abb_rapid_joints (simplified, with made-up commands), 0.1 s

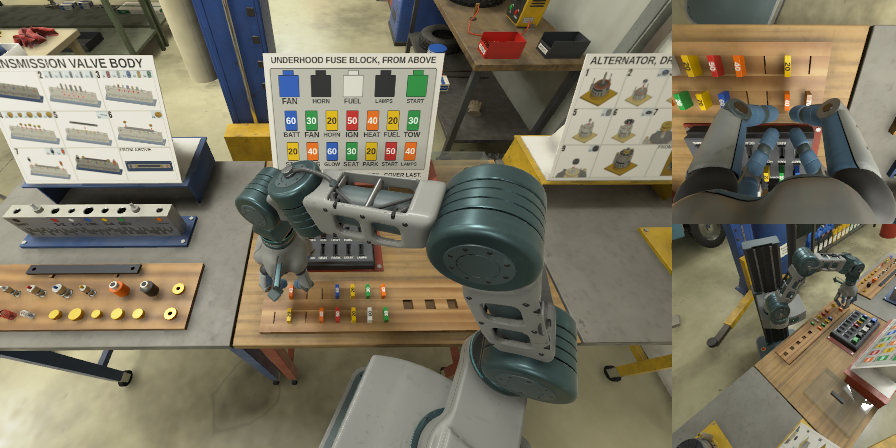R joints 1 -95 27 89 0 64 19, 198 421 91, 0 0 -100, 27 96 0, 27, tips 0 -23 157, 23 0 157, 0 23 158, -23 0 157. Torso joints 574. Base. Head 29 54. Camera 3 199 676, 51 28 -81, 48 -88 0
MoveAbsJ [0.6,-94.5,26.7,89.0,0.4,64.4,18.9], v10, fine, tool0;
g_MoveTo 27.4;
Set_thumb [0.0,-23.3,157.2];
Set_index [23.1,0.0,156.7];
Set_middle [0.0,23.1,157.7];
Set_ring [-23.3,0.0,157.3];
Set_torso [574.3];
Set_base [0.0,0.0,0.0];
Set_head [29.0,54.5];

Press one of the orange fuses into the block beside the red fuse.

MoveAbsJ [2.1,-97.5,28.9,89.0,-0.3,62.3,21.0], v200, fine, tool0;
g_MoveTo 28.4;
Set_thumb [0.0,-23.4,157.4];
Set_index [23.7,0.0,157.0];
Set_middle [0.0,23.8,158.0];
Set_ring [-24.0,0.0,158.0];
Set_torso [573.2];
